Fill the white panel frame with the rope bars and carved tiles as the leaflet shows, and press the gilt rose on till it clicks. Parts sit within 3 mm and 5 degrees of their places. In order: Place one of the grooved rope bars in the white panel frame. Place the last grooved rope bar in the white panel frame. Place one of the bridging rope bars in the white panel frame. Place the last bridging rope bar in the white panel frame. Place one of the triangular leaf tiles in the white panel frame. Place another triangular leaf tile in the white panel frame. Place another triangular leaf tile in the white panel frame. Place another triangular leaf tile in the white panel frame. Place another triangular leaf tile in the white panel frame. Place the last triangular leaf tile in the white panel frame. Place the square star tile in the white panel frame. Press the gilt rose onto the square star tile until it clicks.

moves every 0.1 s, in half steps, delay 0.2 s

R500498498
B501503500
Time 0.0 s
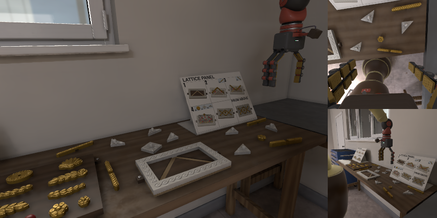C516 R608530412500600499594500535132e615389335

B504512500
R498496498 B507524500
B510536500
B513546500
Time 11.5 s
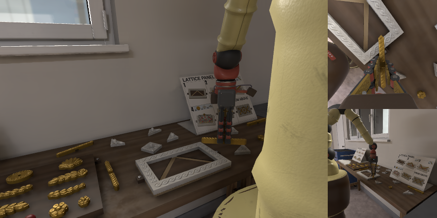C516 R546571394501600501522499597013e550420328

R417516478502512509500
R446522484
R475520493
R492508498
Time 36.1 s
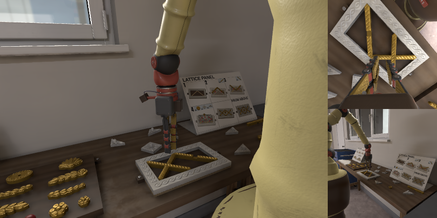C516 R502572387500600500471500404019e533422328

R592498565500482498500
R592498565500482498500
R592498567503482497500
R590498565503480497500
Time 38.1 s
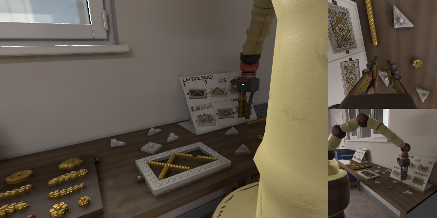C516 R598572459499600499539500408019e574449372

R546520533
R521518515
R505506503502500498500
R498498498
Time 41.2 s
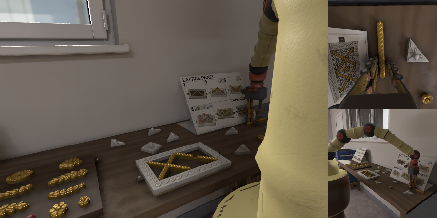C516 R614586471500600500546500411018e583466382

hold
hold
R498486498
R499466496
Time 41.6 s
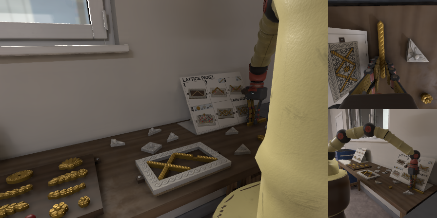C516 R614586471500600500546500411013e583466382

R490446488500498500500
R473432472500496500500
R451440451500492500500
R433460432500486500500
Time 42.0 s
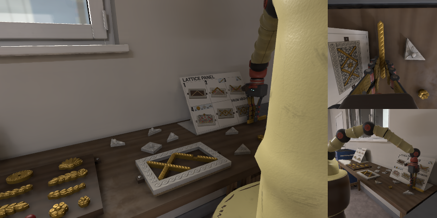C516 R612579469500600500547500412013e581459378

R420480423498482500500
R419492421498480502500
R419496421498480502500
R419498421498480502500
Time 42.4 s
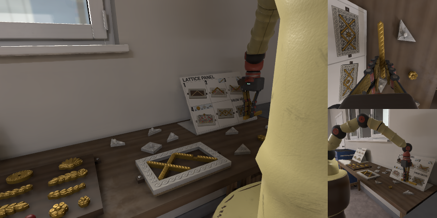C516 R598571455501600501556500417013e572444367

R419496421498480500500
R419496419498480502500
R417496421500480502500
R419498421500480502500
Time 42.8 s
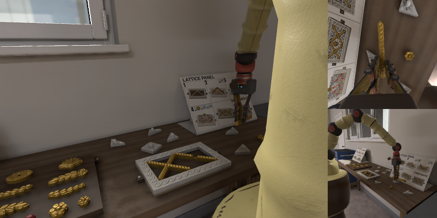C516 R583572441501600501567500425013e566436359

R419498421498480502500
R419496421498480502500
R419496421500480500500
R419498419500480502500
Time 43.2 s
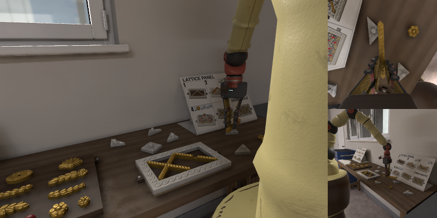C516 R563572422500600500578500438013e555427345

R419498419498482502500
R419496421498482502500
R419496421495480503500
R419498421493480505500
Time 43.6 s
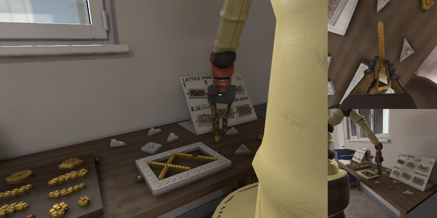C516 R548572407501600501585500448013e550424336

R420500423490482506500
R422506426490484506500e474492488
R436514437493488505500
R458522456493494505500
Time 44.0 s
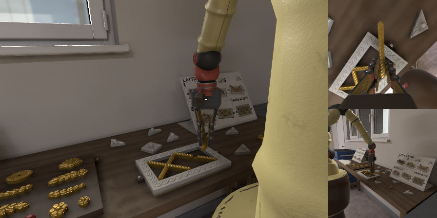C516 R531572390500600497592499461013e544421327

R478520477
hold
hold
R502496498
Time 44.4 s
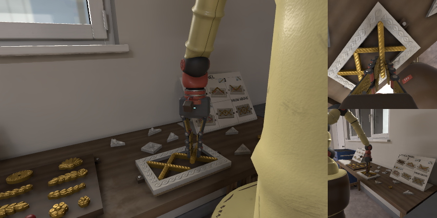C516 R520576380498600493594499466013e540421328

hold
hold
R502498500
R504498501
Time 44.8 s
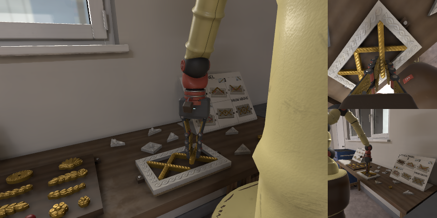C516 R520576380497600493594500466013e540421328

hold
hold
hold
R502502500e500514498
